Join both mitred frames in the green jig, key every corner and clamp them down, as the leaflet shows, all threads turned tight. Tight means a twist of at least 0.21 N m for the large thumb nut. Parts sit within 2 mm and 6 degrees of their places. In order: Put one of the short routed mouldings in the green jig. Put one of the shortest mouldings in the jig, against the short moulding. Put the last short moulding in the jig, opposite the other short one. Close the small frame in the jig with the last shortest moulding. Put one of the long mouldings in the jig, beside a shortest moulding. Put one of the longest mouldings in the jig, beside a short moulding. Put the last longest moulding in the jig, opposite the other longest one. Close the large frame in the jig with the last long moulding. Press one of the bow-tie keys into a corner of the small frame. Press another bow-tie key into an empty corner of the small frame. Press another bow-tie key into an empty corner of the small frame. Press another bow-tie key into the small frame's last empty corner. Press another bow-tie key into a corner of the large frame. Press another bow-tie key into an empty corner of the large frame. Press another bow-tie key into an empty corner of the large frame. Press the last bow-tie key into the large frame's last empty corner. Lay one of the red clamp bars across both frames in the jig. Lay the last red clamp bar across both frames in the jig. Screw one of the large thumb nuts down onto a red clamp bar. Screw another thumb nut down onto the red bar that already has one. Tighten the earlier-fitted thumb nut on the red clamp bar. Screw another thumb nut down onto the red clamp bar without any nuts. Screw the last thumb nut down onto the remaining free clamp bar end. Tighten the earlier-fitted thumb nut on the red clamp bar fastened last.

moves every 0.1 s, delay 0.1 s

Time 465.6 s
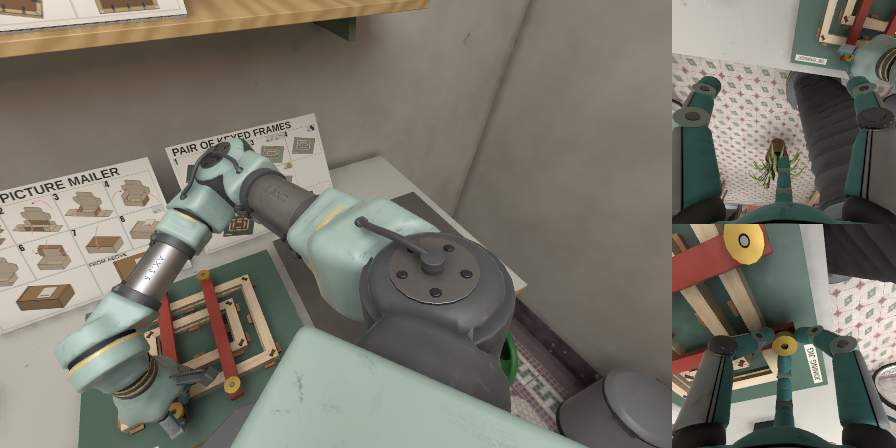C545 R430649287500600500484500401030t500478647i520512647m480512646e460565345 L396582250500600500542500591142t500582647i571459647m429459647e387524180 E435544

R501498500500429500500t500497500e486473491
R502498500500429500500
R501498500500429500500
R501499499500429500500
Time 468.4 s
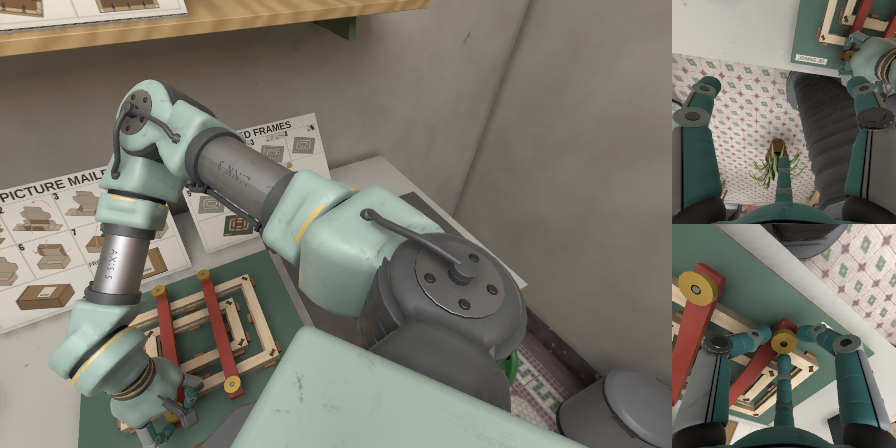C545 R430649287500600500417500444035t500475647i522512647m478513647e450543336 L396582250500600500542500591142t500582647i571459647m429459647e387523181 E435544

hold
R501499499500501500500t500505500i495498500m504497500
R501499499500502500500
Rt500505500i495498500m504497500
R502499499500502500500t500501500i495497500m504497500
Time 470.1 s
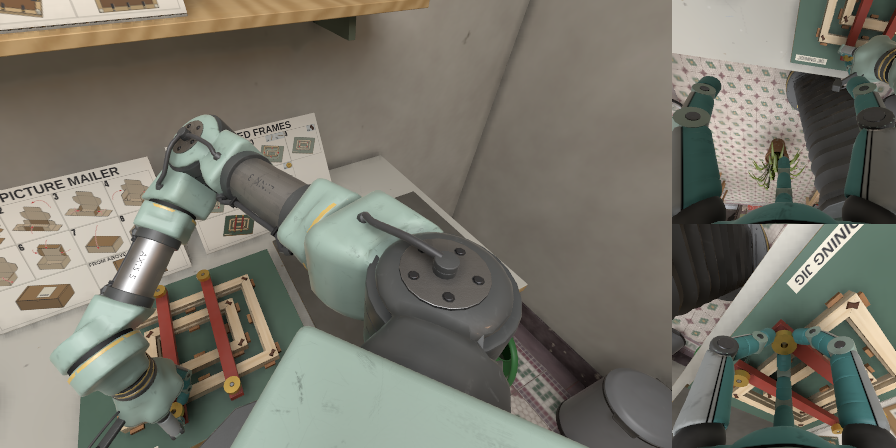C545 R430649287500600500452500588023t500481647i517510646m483510646e459561344 L396581250500600500542500591142t500582647i571459647m429459647e387523180 E435544

R500498499500574500500
R501498499500574500500
R500499499501574500500
R501499499501574500500
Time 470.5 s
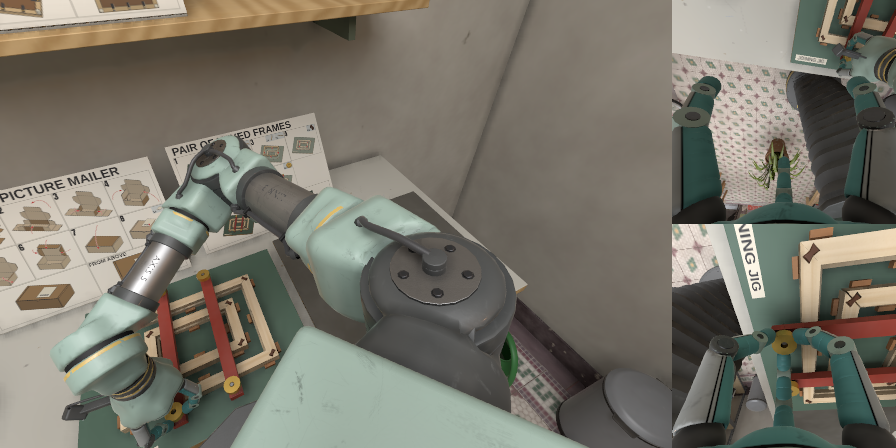C545 R430649287500600499536500593023t500481646i517510646m483510646e463570346 L396582250500600500542500591142t500582647i571459647m429459647e387523180 E435544

R501499499501574500500
R501499499500574500500
R501499500500574500500
R501499500500574500500
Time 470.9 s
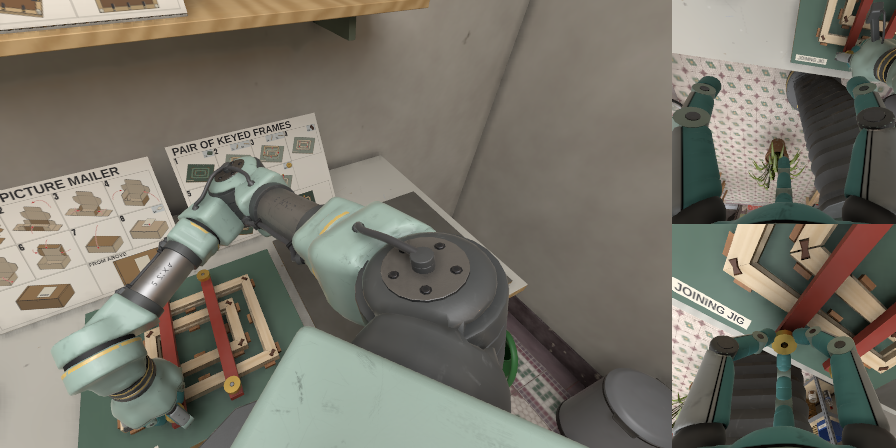C545 R430649287500600500595500532023t500481646i517510647m483510646e467579346 L396582250500600500542500591142t500582647i571459647m429459647e387523180 E435544

R501499500501574500500
R501499499501575500500
R501499499500575500500
R501498499500574500500
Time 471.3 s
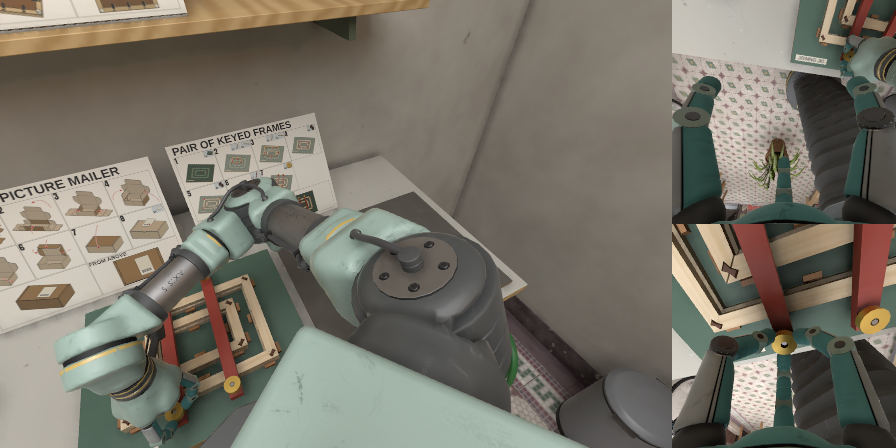C545 R430649287500600500585500448023t500481646i517510647m483510646e471588344 L396582250500600500542500591142t500582647i571459647m429459647e387523180 E435544

R501498499500574500500e512529490
R501498499500574500500
R501499499500574500500e508521491
R501499499500570500500e503510495
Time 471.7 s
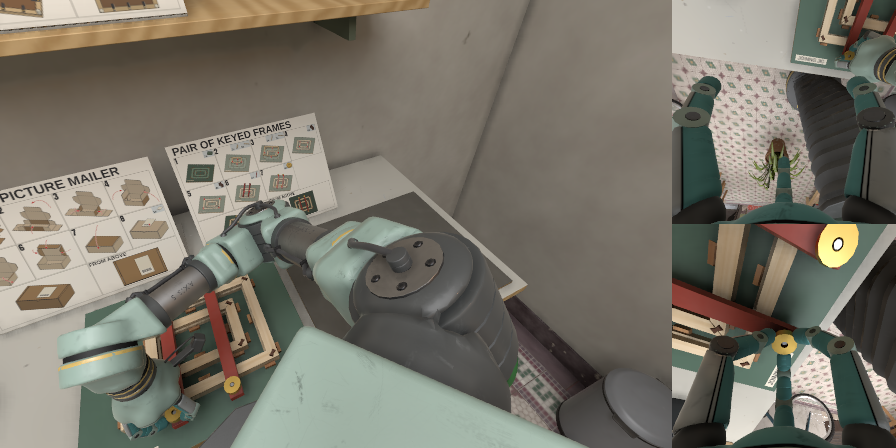C545 R430650287500600500515500401023t500481646i517510647m483510646e475598341 L396582250500600500542500591142t500582647i571459647m429459647e387523180 E435544

R501499499501549500500
R501498499500526500500
hold
R501498499500502500500
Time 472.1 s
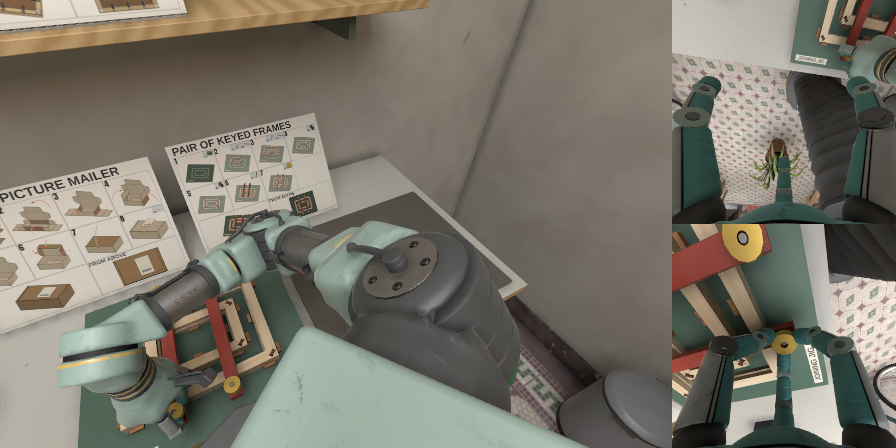C545 R430649287500600500462500408023t500481646i517510647m483510646e475599341 L396582250500600500542500591142t500582647i571459647m429459647e387523180 E435544

hold
hold
R501498499500499500500t500505498i493496497m507496497
R501498499500494500500t500501500i499500500m501500500e497493502
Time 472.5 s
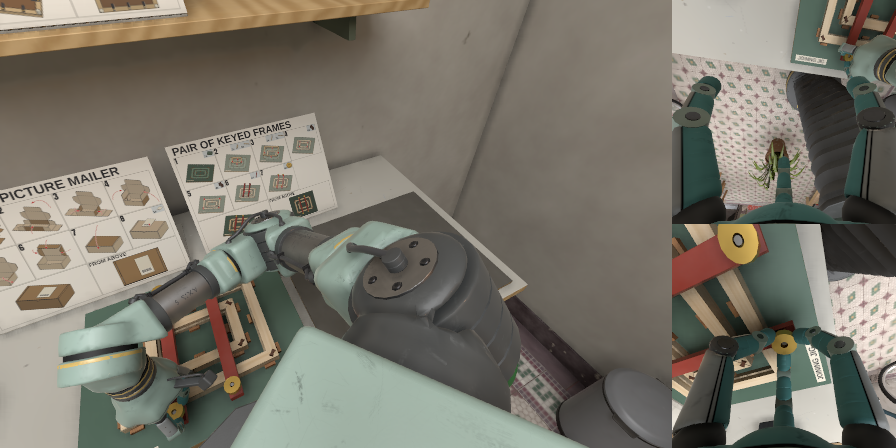C545 R430649287500600500461500408023t500481646i517510647m483510646e475599341 L396582250500600500542500591142t500582647i571459647m429459647e387523180 E435544

R501499499500474500500t500499500i501501500m499501500
R501499499500452500500t500498500i502501500m498501500
R501499499500435500500t500496499i504501499m497502499
R501499500500429500500
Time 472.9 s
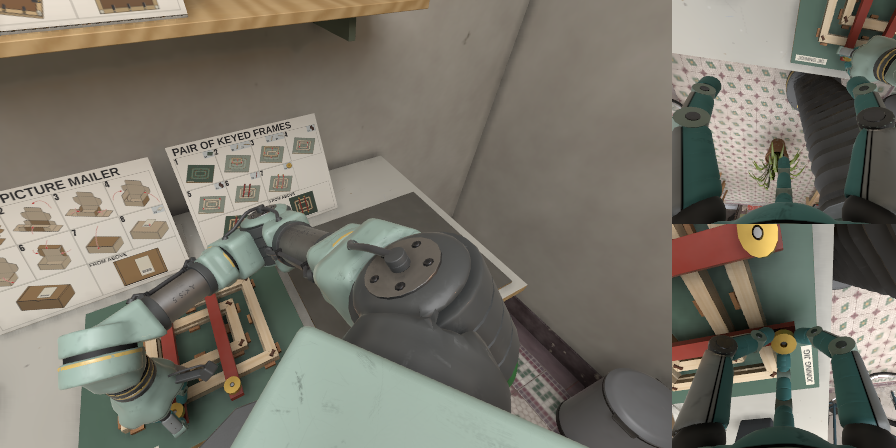C545 R430650287500600500495500400028t500478647i519512647m481511646e472593343 L396582250500600500542500591142t500582647i571459647m429459647e387524180 E435544

R501498500500427500500i503501500m498501500
R501499500500427500500t500499500
R501498499499427500500
R501499499499427500500m500501500
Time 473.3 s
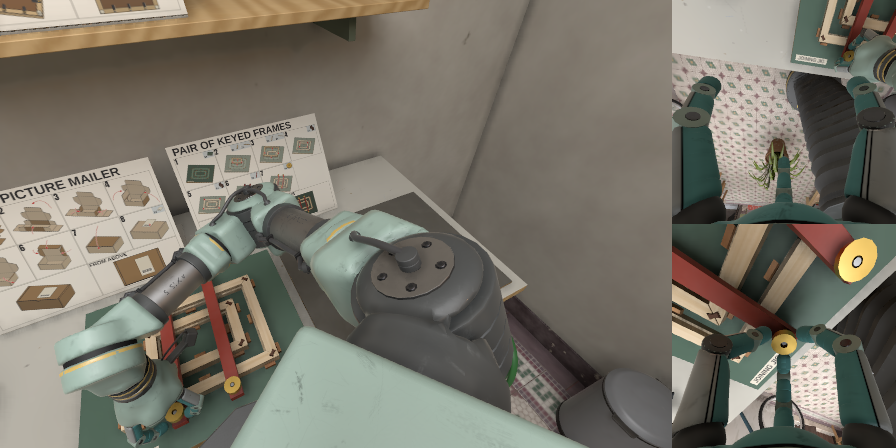C545 R430650287500600500572500431034t500475646i522512647m478512646e469584345 L396582250500600500542500591142t500582647i571459647m429459647e387524180 E435544

R501498500500427500500
R501498500500427500500
R501498500500427500500m499500500
R501499499500427500500
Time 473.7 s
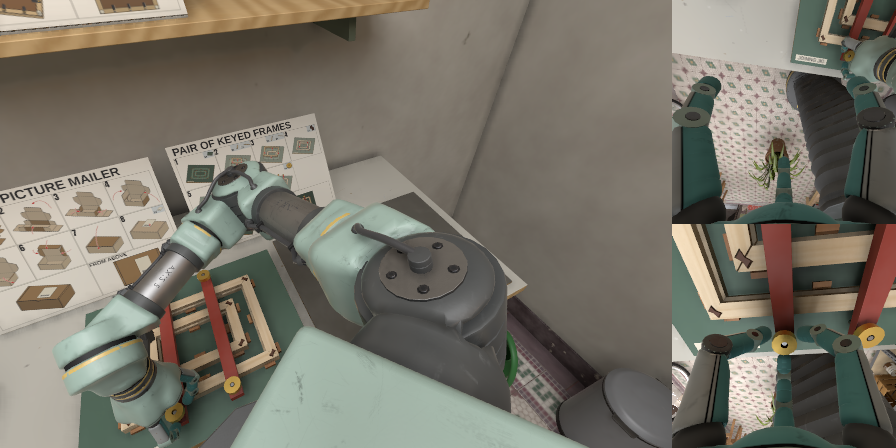C545 R430650287500600500600500510034t500475646i522513647m479513646e465574346 L396582250500600500542500591142t500582647i571459647m429459647e387524180 E435544

R501499499500427500500
R501499499500427500500
R501498500500427500500
R501498500499427500500
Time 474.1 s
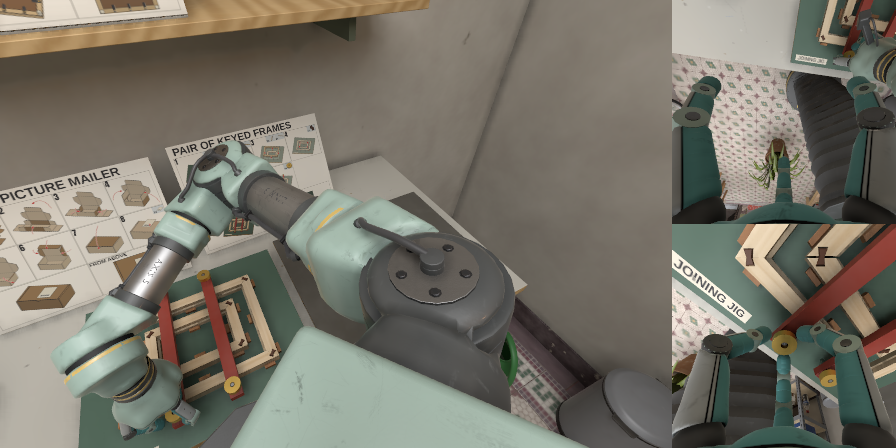C545 R430650287500600500558500582034t500475646i522513647m478513646e460566345 L396582250500600500542500591142t500582647i571459647m429459647e387524180 E435544

R501498499499426500500
R501499499500427500500
R501499499500427500500
R501499500500427500500
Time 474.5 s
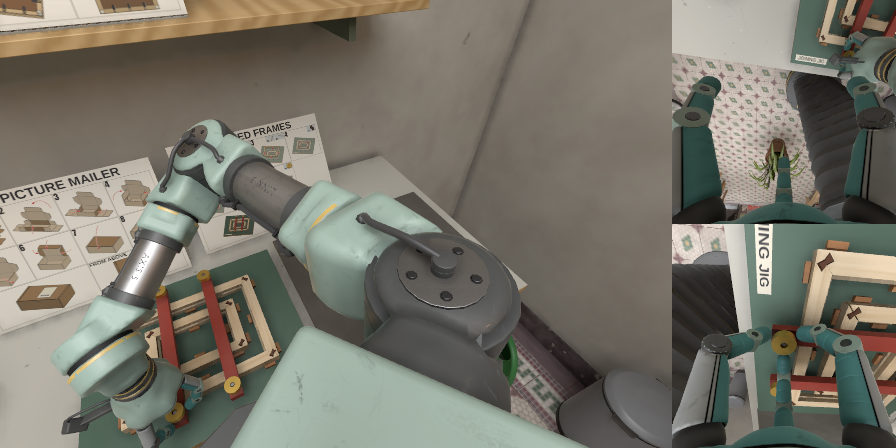C545 R430650287500600500475500597035t500475646i522513647m478513646e456557343 L396582250500600500542500591142t500582647i571459647m429459647e387524180 E435544

R501498500500427500500
R501498500500427500500
R501498499500427500500
R501499499500430500500
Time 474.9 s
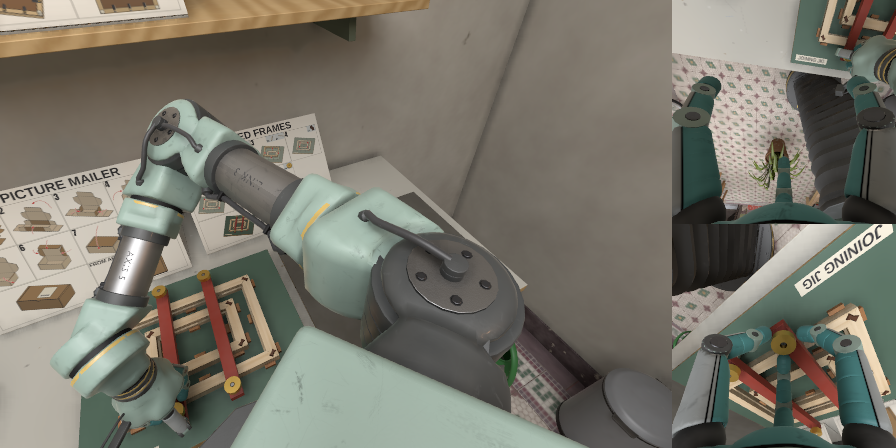C545 R430650287500600500410500544035t500475646i522513647m478513646e452548339 L396582250500600500542500591142t500582647i571459647m429459647e387524180 E435544

R501499499500450500500
R501499500
hold
hold
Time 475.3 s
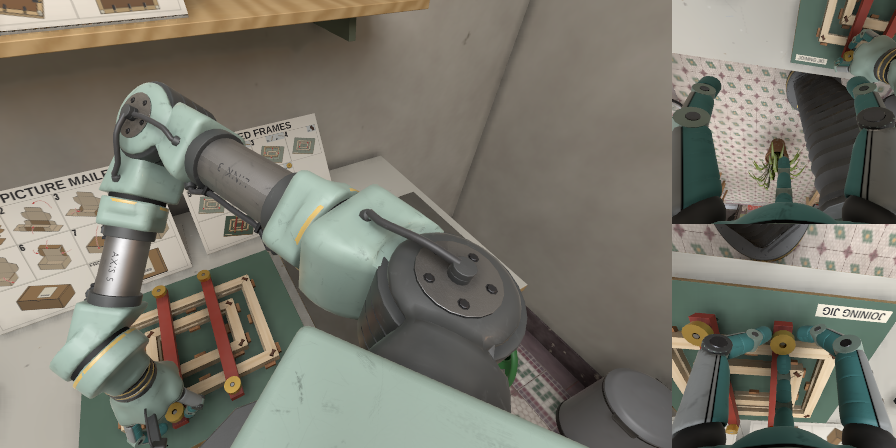C545 R430650287500600500400500491035t500475646i522513647m478513646e450544336 L396582250500600500542500591142t500582647i571459647m429459647e387524181 E435544

R501499500500500500500
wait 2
Rt500504500i495498500m504498500
R502499500500501500500e503505504
R502499500500502500500t500504500i495497500
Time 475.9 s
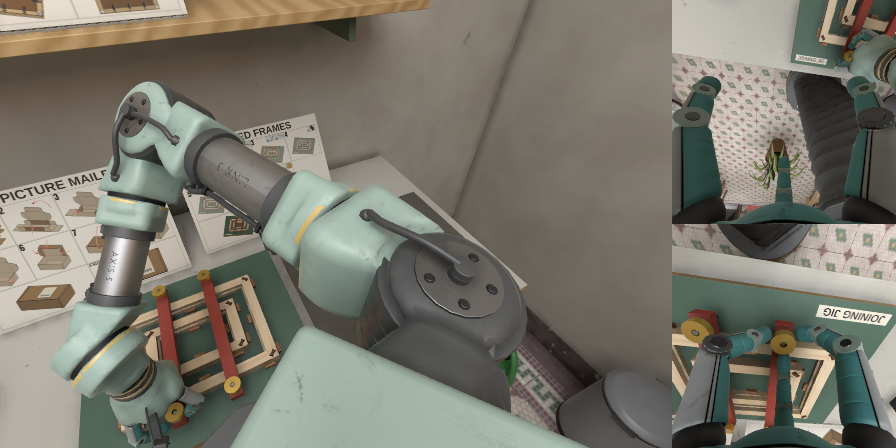C545 R430650287500600500400500491031t500477646i520512647m479512646e450544336 L396582250500600500542500591142t500582647i571459647m429459647e387524180 E435544

Rt500499500i495497500m504498500
R501499500500502500500i500499499m504498500
R501499500500506500500
R501499500500526500500t500504499i494497497m503498498
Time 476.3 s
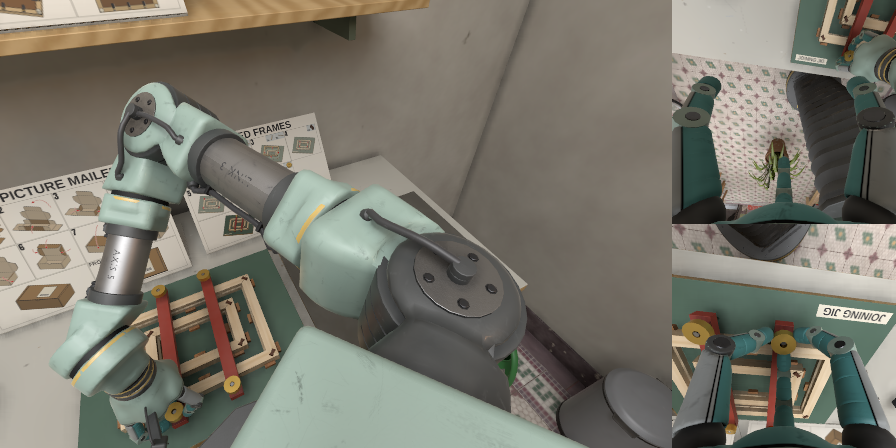C545 R430649287500600500400500493027t500477646i519511647m482510647e451545337 L396581250500600500542500591142t500582647i571459647m429459647e387523180 E435544

R501499500500548500500t500508498i488494496m507496496
R502499500500565500500t500509497i487493495m509494495
R502499500500571500500
R502499500500573500500t500508497m509493495
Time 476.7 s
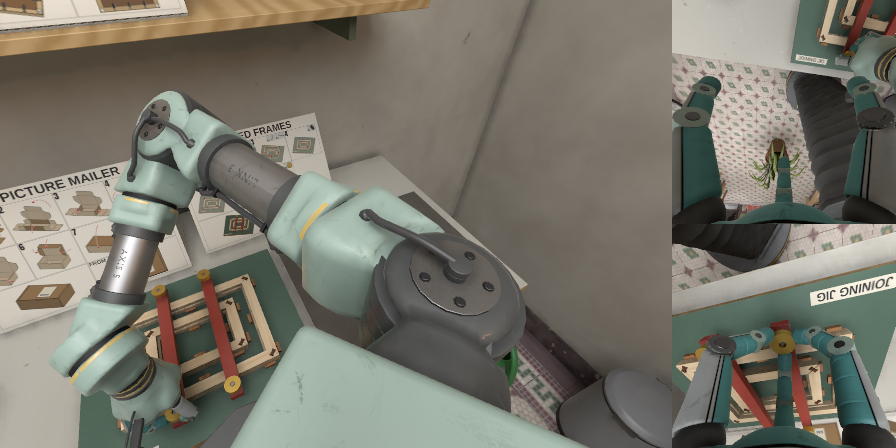C545 R430649287500600500411500546023t500479646i516509646m484510646e454551341 L396581250500600500542500591142t500582647i571459647m429459647e387523180 E435544

R502499500500573500500t500509496i487493494m510492494
R502499499501573500500t500510496i486492493m511491494
R502499499501573500500
R501499499500573500500
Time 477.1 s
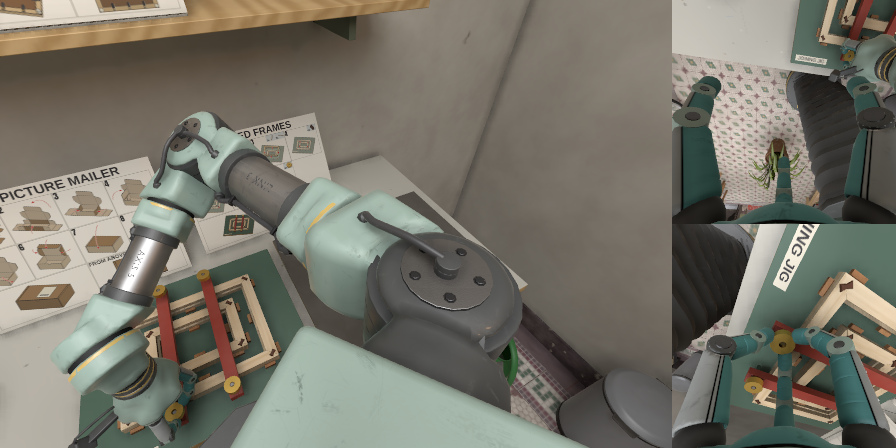C545 R430649287500600500477500597023t500479646i516509646m484510646e458560344 L396581250500600500542500591142t500582647i571459647m429459647e387523180 E435544

R501499499500573500500
R501499499500573500500
R501499499500573500500
R501499499500573500500
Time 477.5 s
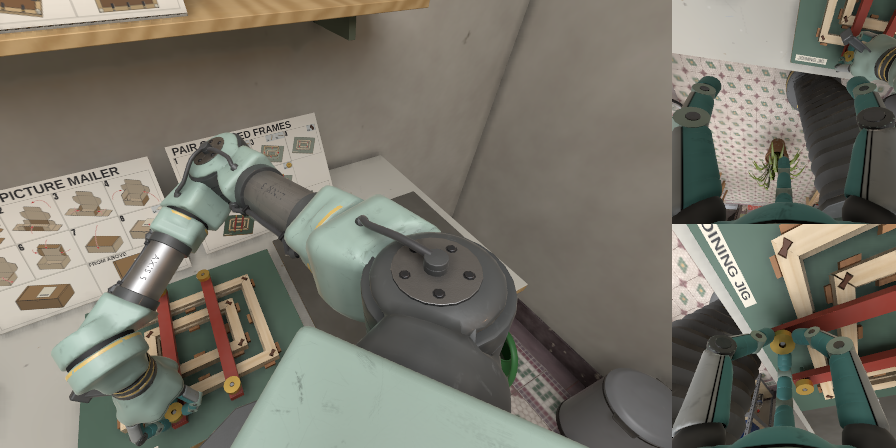C545 R430649287500600500559500581023t500479646i516510646m484510646e463569346 L396581250500600500542500591142t500582647i571459647m429459647e387523180 E435544

R500499499500573500500
R500499499501573500500
R500499499501573500500
R500499500501573500500
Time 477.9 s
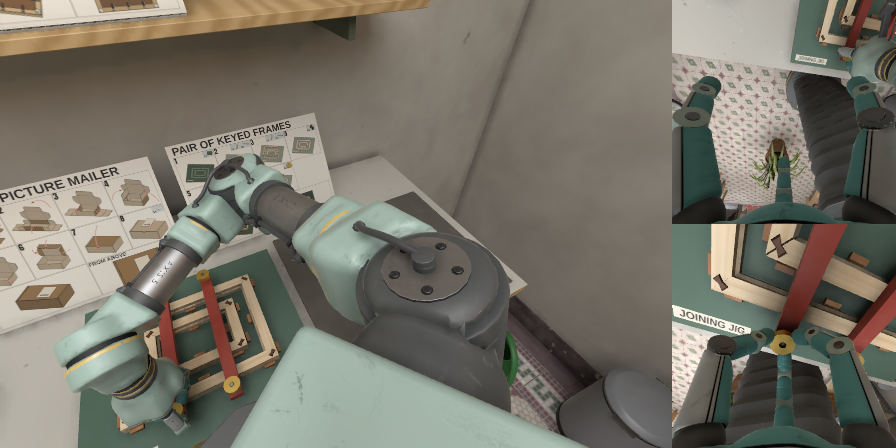C545 R431650287500600500600500509023t500479646i516510646m484510646e466578346 L396581250500600500542500591142t500582647i571459647m429459647e387523180 E435544

R499499500500573500500
R499499500500573500500
R499499500500574500500i487491493m511490493
R500499501501574500500
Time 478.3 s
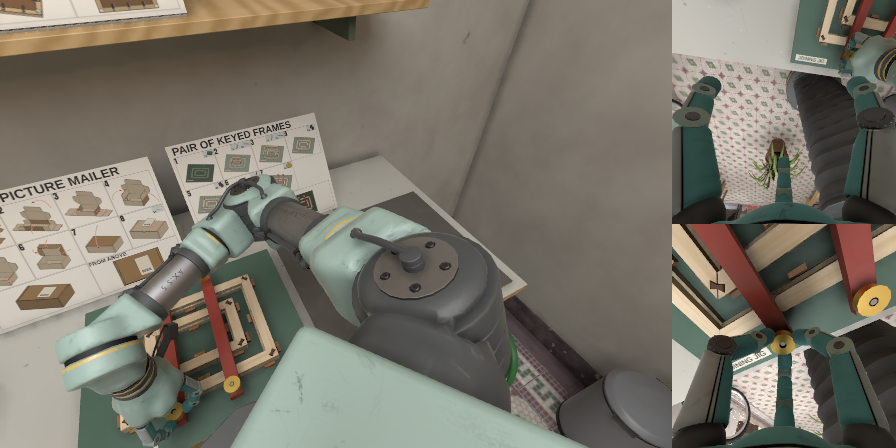C545 R431650287501600499572499430023t500480646i516510646m484511646e470587345 L396581250500600500542500591142t500582647i571459647m429459647e387523181 E435544

R500499501501573500500
R500499501501573500500
R500499501501569501500
R500499501501550501500
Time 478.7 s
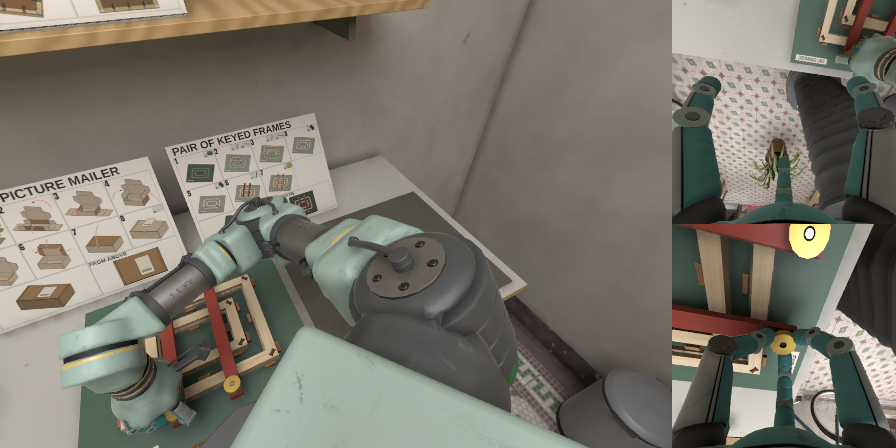C545 R431650287501600500494500400023t500480646i516510646m484511646e474596342 L396582250500600500542500591142t500582647i571459647m429459647e387523181 E435544

hold
R500499502500509500500
hold
hold
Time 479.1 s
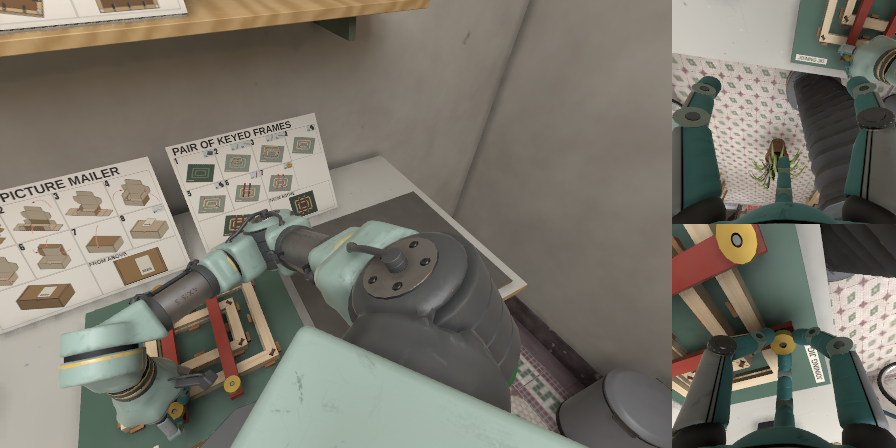C545 R430650287500600500461500408023t500480646i516510647m484511646e475599341 L396582250500600500542500591142t500582647i571459647m429459647e387523181 E435544

hold
R501498502500498501500t500505498i493495497m505495497
R501498502500493501500t500501500i499500500m500500501
R501499501500473500500t500498500i501501500m499501500
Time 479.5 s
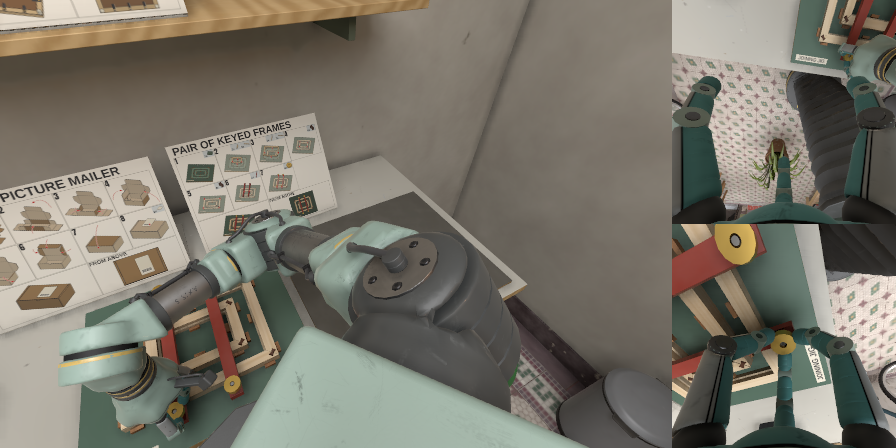C545 R430650288500600499461499408024t500480646i517511647m484511646e475598341 L396582250500600500542500591142t500582647i571459647m429459647e387523181 E435544

R501499500501451500500t500497500i502501500m498501500
R500499500501434500500t500496500i503500499m497501499
R501499499500428501500
R501498499500426500500t500499500
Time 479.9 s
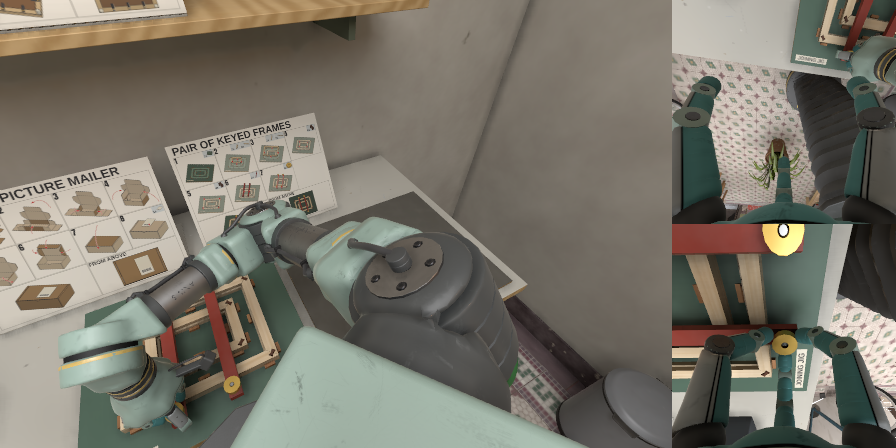C545 R430650287500600500515500401030t500476646i519512647m481512646e472591344 L396582250500600500542500591142t500582647i571459647m429459647e387523180 E435544

R502498499500426500500
R501498500500427500500i502501500
R501499499500427500500m499500500
R501499499500427500500t500499500i502500500
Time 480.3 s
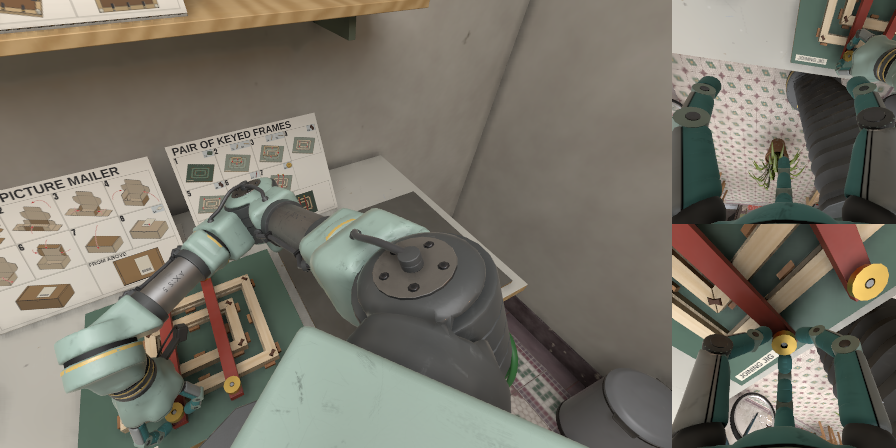C545 R430650287500600500585500448032t500476646i521513646m480513646e468582346 L396581250500600500542500591142t500582647i571459647m429459647e387523180 E435544

R501499499500427500500m498500500
R501498500500427500500m499500501
R501498500500427500500m499500501
R501498499500427500500
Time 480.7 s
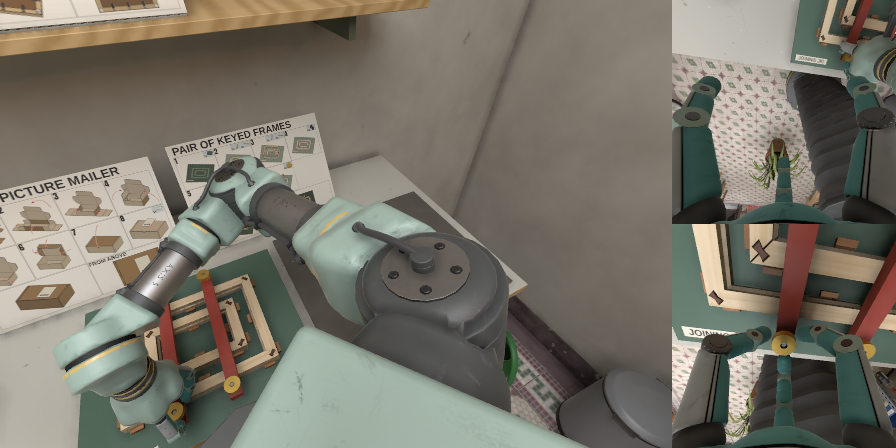C545 R430650287500600500595500531035t500475646i522513646m478513646e464573346 L396581250500600500542500591142t500582647i571459647m429459647e387523180 E435544

R501499499500427500500
R501499499500427500500
R501499500500427500500
R501498500500427500500
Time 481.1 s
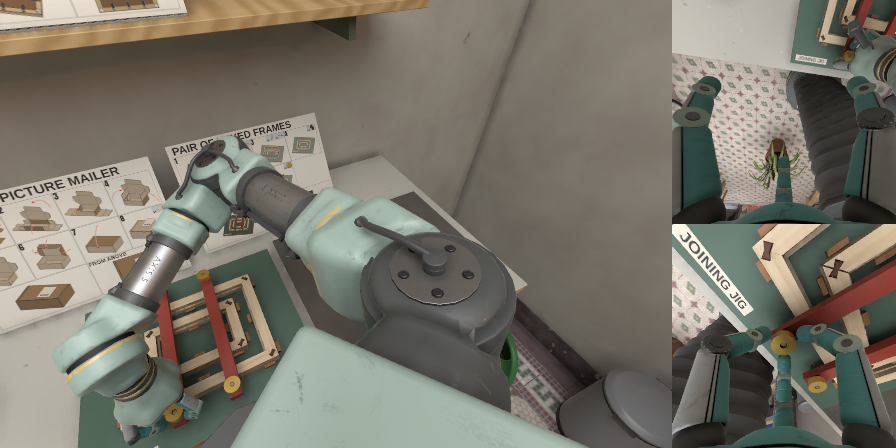C545 R430650287500600500539500592035t500475646i522513646m478513647e460564345 L396581250500600500542500591142t500582647i571459647m429459647e387523180 E435544

R501498500500427500500
R501498500500427500500
R501499499500426500500
R501499499500426500500
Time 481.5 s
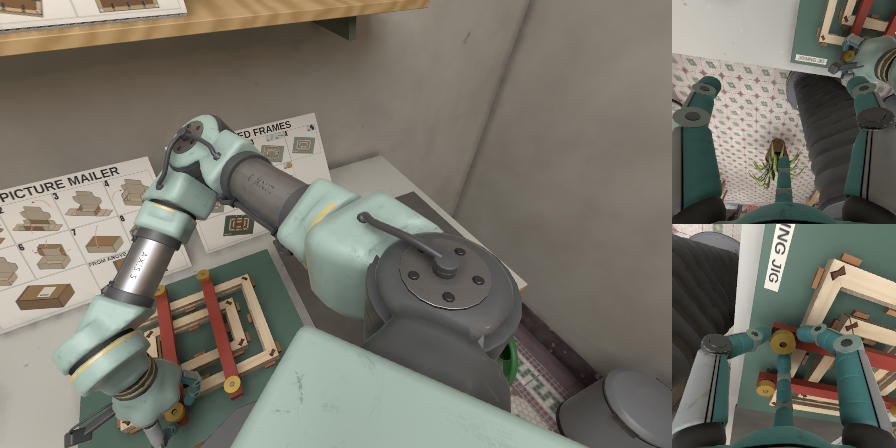C545 R430650287500600500455500589035t500475646i522513646m478513647e456555342 L396581250500600500542500591142t500582647i571459647m429459647e387523180 E435544

R501499499500427500500
R501498500500427500500
R501498499500431500500
R501498500500451500500
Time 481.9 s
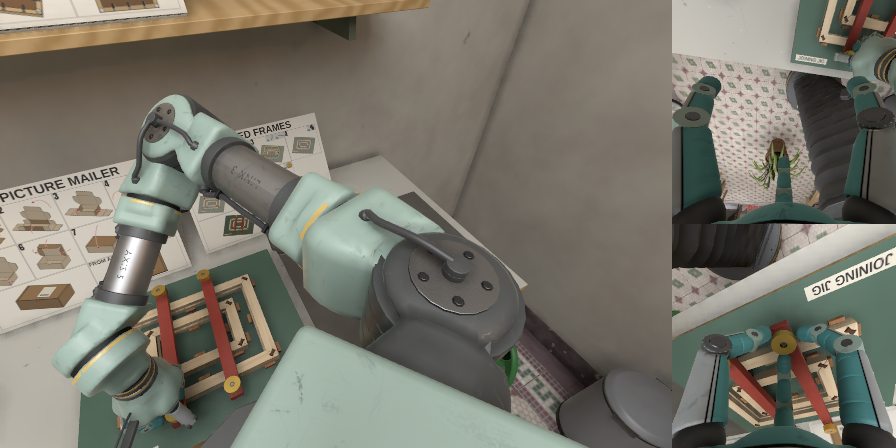C545 R430650287500600500403500524035t500475646i522513646m478513647e452546338 L396581250500600500542500591142t500582647i571459647m429459647e387523180 E435544

R501499499500474500500
hold
hold
hold
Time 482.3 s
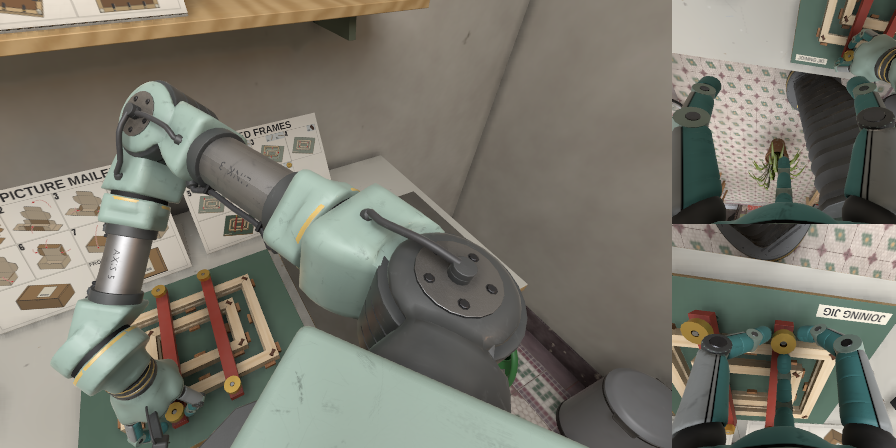C545 R430650287500600499400500491035t500475646i522513646m478513647e450544337 L396581250500600500542500591142t500582647i571459647m429459647e387523180 E435544

Rt500504500i497498500m504497500
R502499499501501500500i496498500m505497500
R501499499501502500500t500504500
Rt500504500i496498500m505497500
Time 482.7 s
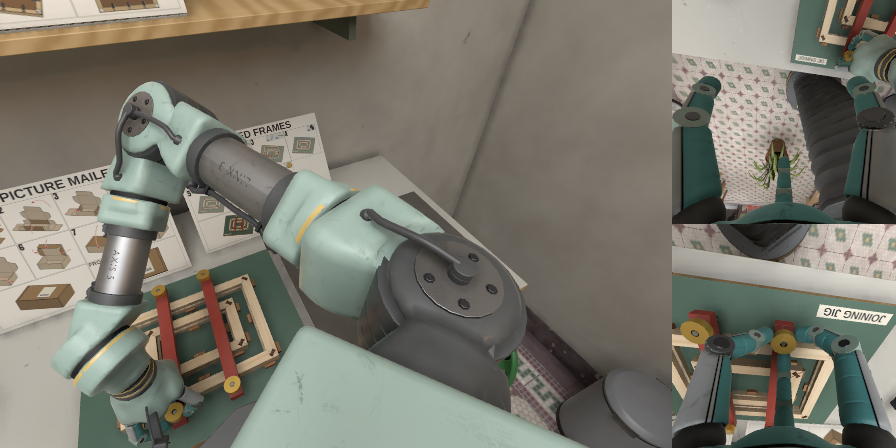C545 R430650287500600500400500492028t500478646i519511646m482511647e450544336 L396581250500600500542500591142t500582647i571459647m429459647e387523180 E435544

R501499499500502500500t500499500i496498500m501499499
R501499499500506500500t500499500i498499500
R501499499500526500500t500505498i496498498m507496497
R502499500500548500500t500510497i492495496m512493495
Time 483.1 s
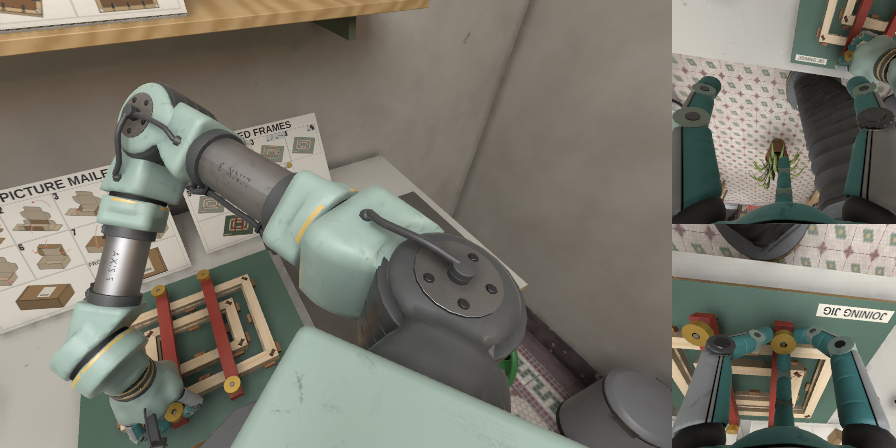C545 R430650287500600500400500501026t500478647i518510647m482510647e450545337 L396581250500600500542500591142t500582647i571459647m429459647e387523180 E435544

R502499500500565500500i491496495
R501499499500571500500m510493495
R501499499500573500500t500508496i490496495m510492495
R501499499500573501500t500509496i489495495m511491494
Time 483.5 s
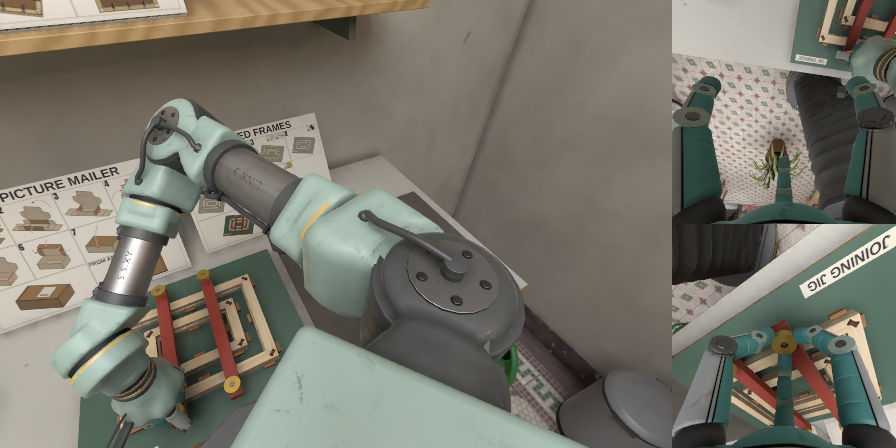C545 R430650287501600500430500572024t500480647i517509646m484511647e454553341 L396581250500600500542500591142t500582647i571459647m429459647e387523180 E435544

R501499499500573501500t500510495i487494494m513490493
R501498499500573500500
R501498499500573500500
R501499499500573500500t500510496
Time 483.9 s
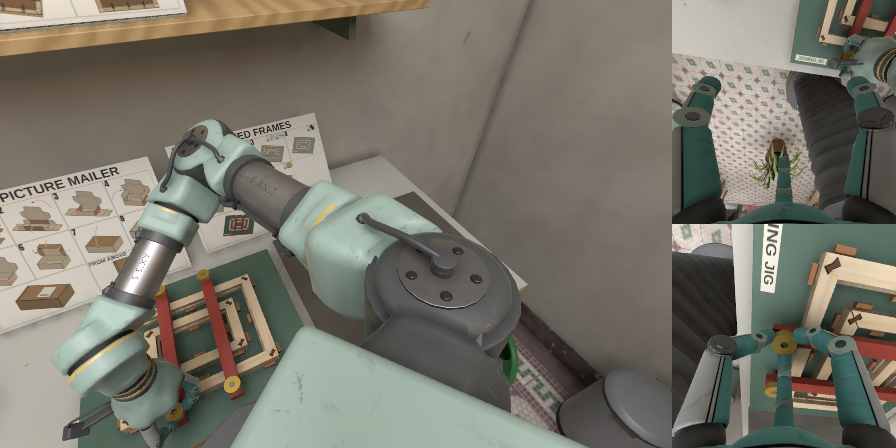C545 R431650287500600500509500600024t500480646i517510646m484510647e459562345 L396581250500600500542500591142t500582647i571459647m429459647e387523180 E435544

R501499499501573500500
R501498499500573500500
R501498499500573500500
R501499499500573500500
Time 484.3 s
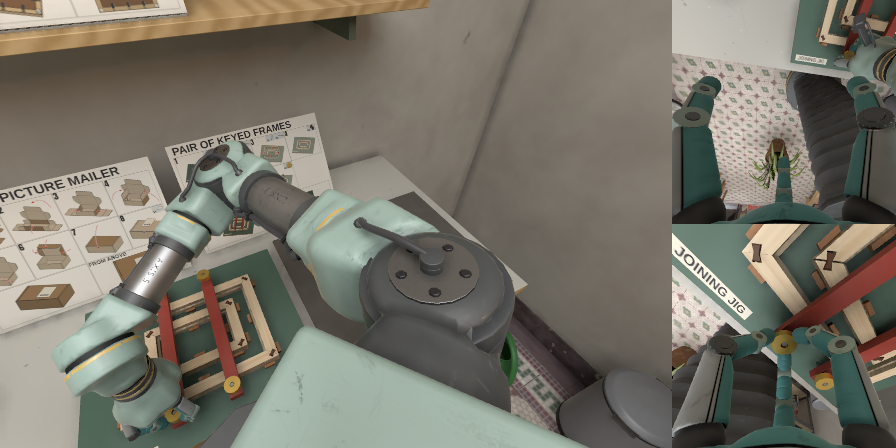C545 R431650287500600499581500558024t500480646i517509646m484510647e463571346 L396581250500600500542500591142t500582647i571459647m429459647e387523180 E435544

R501499499501573500500
R501499499501573500500
R501498499501573500500
R501498499500573500500
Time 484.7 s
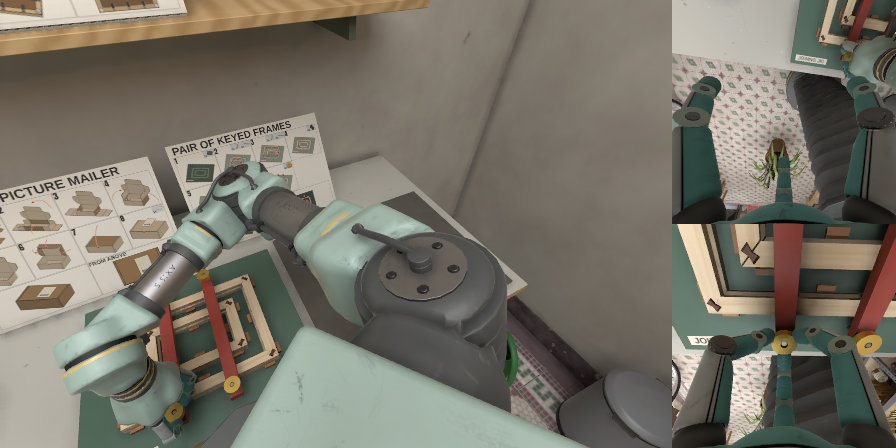C545 R430650287500600500597500476024t500480646i517509646m484510647e467580346 L396581250500600500542500591142t500582647i571459647m429459647e387523180 E435544

R501499499500573500500
R501499499500573500500t500511495i486494493m512489493
R501499499501573500500
R501499499501573500500
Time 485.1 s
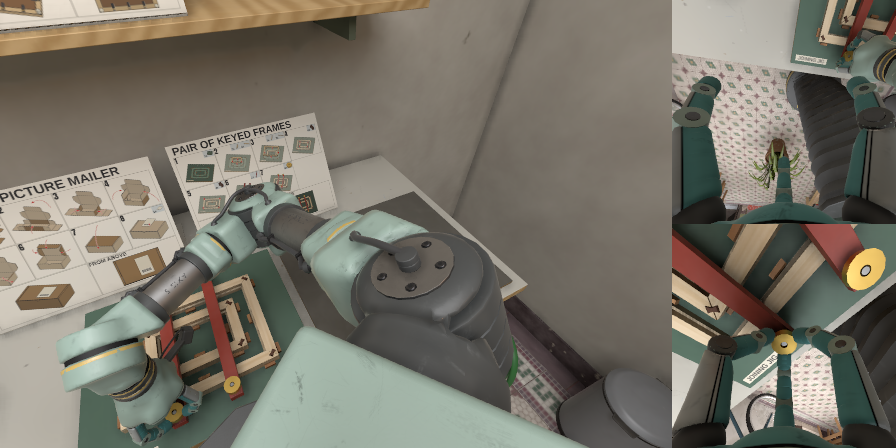C545 R430650287500600500546500411023t500480646i517509646m483509647e471589344 L396581250500600500542500591142t500582647i571459647m429459647e387523180 E435544

R501498499500573500500
R501498499500570500500
R501499499500550500500
hold
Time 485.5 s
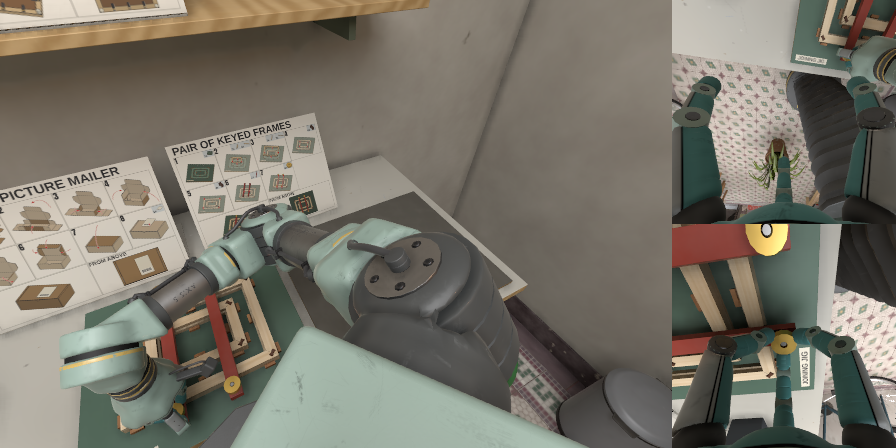C545 R430650287500600500468500405023t500479646i517510646m483509647e475598341 L396581250500600500542500591142t500582647i571459647m429459647e387523180 E435544

Rt500508497i491496496m509493495
R501498499
hold
hold
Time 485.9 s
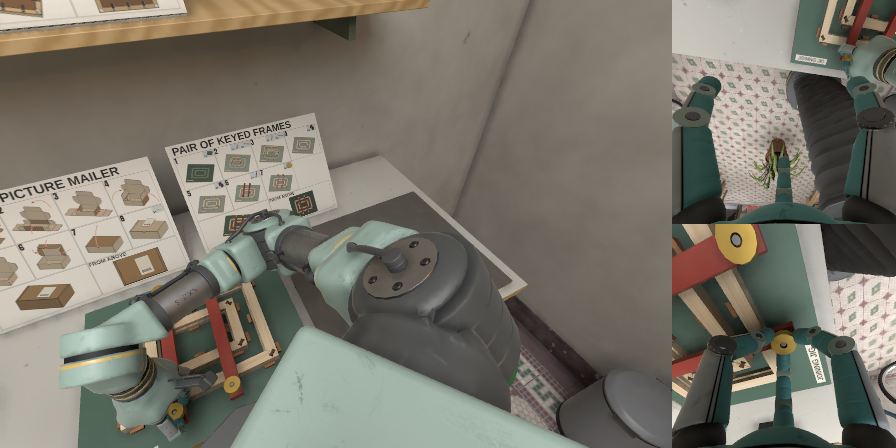C545 R430650287500600500461500408024t500479646i517510646m483509647e475598341 L396581250500600500542500591142t500582647i571459647m429459647e387523180 E435544

R501498499500499500500t500504498i496498498m505497498
R501498499500494500500t500501500i499500500m501500500
R501498500500474500500t500499500i501501500m499501500
R501499500500451500500t500497500i502501500m498501500
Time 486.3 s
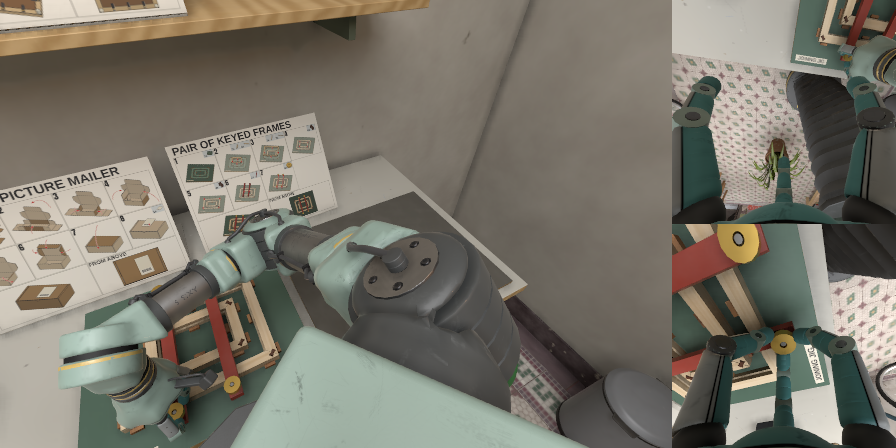C545 R430650287500600500470500405026t500478647i518511646m481509647e474597341 L396581250500600500542500591142t500582647i571459647m429459647e387523180 E435544

R501499500500434500500t500496500i503501500m497502500
R501499500500427500500t500497500i503501500
R501499500500426500500t500499500
R501499500500426500500m498501500
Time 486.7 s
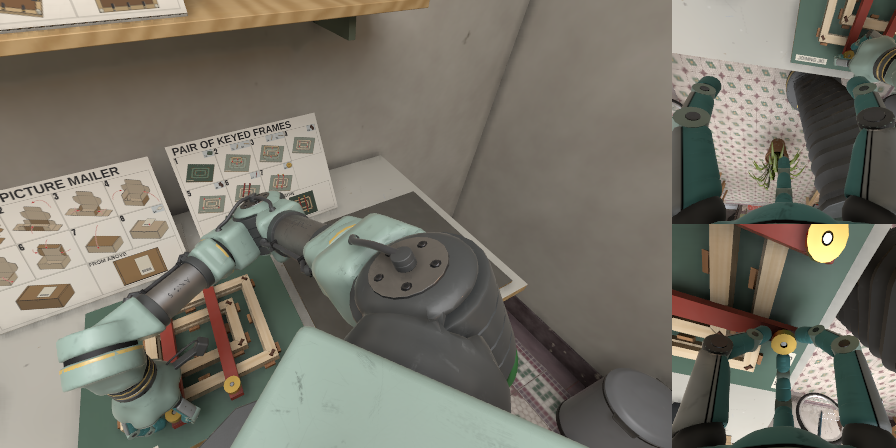C545 R430650287500600500548500412033t500475647i521512646m479511647e471589344 L396581250500600500542500591142t500582647i571459647m429459647e387523180 E435544

R501499500500426500500
R501498499500425500500i501500500m500501499
R501498499500425500500
R501498499500425500500
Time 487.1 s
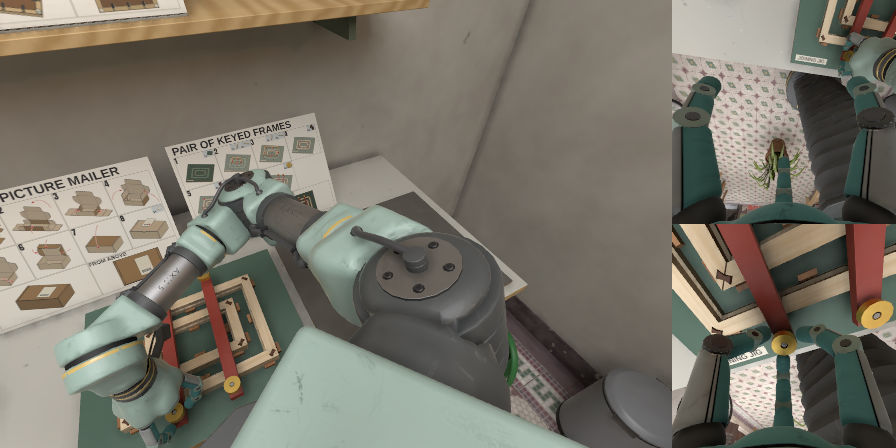C545 R430650287500600500598500481034t500475647i522512646m478512646e467579346 L396581250500600500542500591142t500582647i571459647m429459647e387523180 E435544

R501498500500426500500m500501500
R501499499500426500500
R501499499500425500500
R501499499500425500500
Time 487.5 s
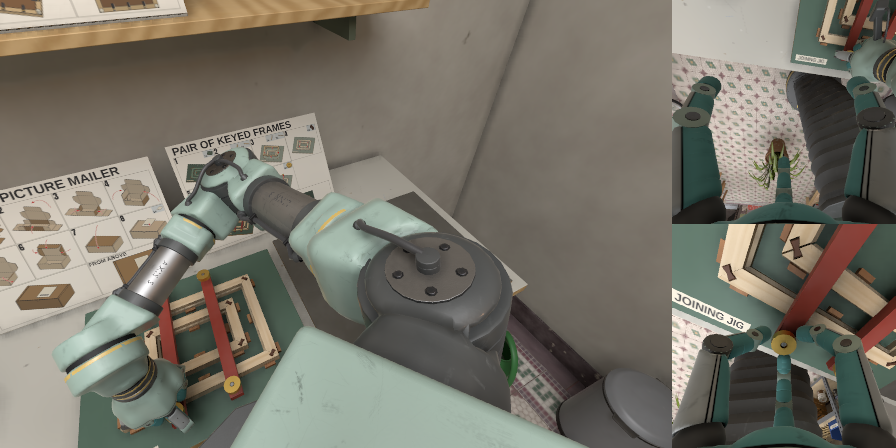C545 R430650287500600500577500563034t500475647i522512646m478513646e462570346 L396581250500600500542500591142t500582647i571459647m429459647e387523180 E435544

R501498500500425500500
R501498500500426500500
R501498499500426499500
R501499499500426499500
